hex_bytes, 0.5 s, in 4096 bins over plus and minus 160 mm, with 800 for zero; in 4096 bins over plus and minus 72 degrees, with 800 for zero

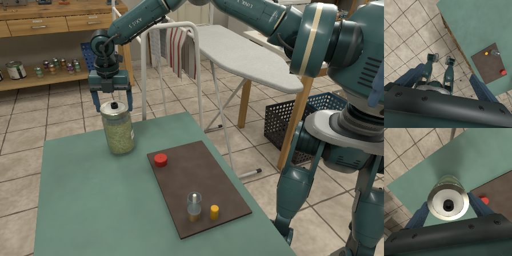R -246 430 712, -2 100 3, 100 1 9, 90. L 348 196 334, 0 100 0, -92 0 40, 110. Base. Camera 598, 1 58 81, 100 -1 0

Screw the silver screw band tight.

7F780880580580991C459800800800800800800000800800800
